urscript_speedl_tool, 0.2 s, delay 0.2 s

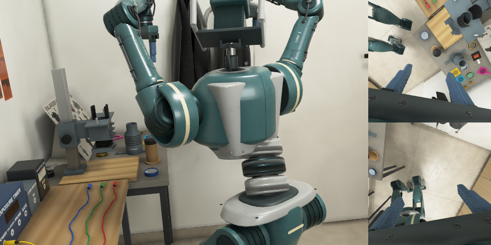R 242 77 1494, 0 100 0, 82 0 57, 110. L -152 124 1354, -3 100 -2, -68 -1 74, 71. Base. Camera 562, -2 27 96, 100 7 0

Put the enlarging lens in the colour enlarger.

speedl(in_tool([0.000, 0.000, 0.000, 0.00, 0.00, 0.00]), a=5) # right
rq_move(0) # right
speedl(in_tool([0.090, -0.008, 0.018, 0.02, 0.00, -0.70]), a=5) # left
rq_move(112) # left
set_base([0.000, 0.000, 0.00])
